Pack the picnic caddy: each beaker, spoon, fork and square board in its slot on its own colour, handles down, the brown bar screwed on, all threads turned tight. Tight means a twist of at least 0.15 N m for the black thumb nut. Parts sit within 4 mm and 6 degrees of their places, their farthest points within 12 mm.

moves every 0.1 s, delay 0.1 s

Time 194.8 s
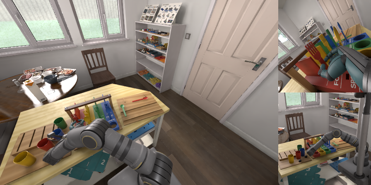C539 R399643352450518585586502550002t514529590i515552592m505536557e463591302 E467539

hold
R501499500
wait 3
Rt501501500
Rt500501500i500499500
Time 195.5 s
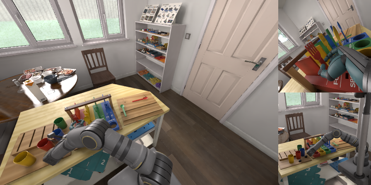C539 R399643352450518585586503550002t514529590i515552592m505536557e463591302 E467539

Rt500499500i500501500
Rt500499500i500502500
Rt500498500i500502500
Rt500497500i500503500
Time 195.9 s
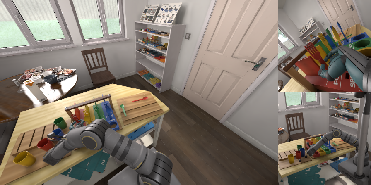C539 R399643352450518585586503550004t514528590i515553592m505536557e463591302 E467539

Rt500496500i500503500m500500501
Rt500496500m500500503
Rt500497500m500500504
hold
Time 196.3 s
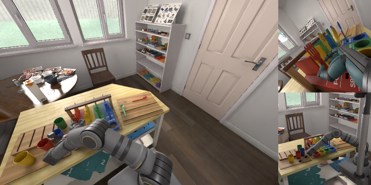C539 R399643352450518585586503550009t514524590i515556592m505536559e463591302 E467539

Rm500500502
hold
Rm500500501
hold
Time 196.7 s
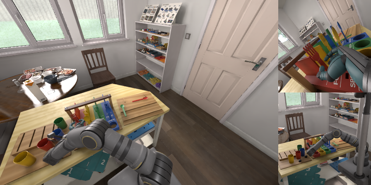C539 R399643352450518585586503550010t514523590i515556592m505536561e463591302 E467539

hold
R502500498
R502499495
R503496490
